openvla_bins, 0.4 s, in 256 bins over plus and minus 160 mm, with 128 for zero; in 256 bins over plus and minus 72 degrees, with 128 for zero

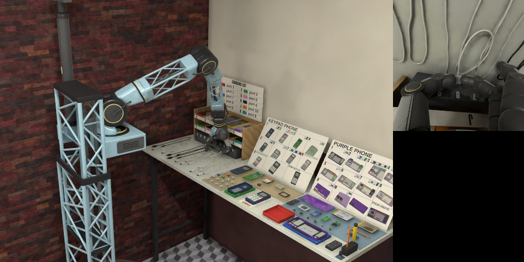R 150 121 2707, 9 86 50, -76 -27 59, 7, tips 0 -17 158, 30 93 176, 0 14 161, -30 93 176. Camera 1063, 1 -94 -34

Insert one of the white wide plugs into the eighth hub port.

130 127 129 128 128 128 0 128 131 126 128 129 128 128 123 124 128 128 128
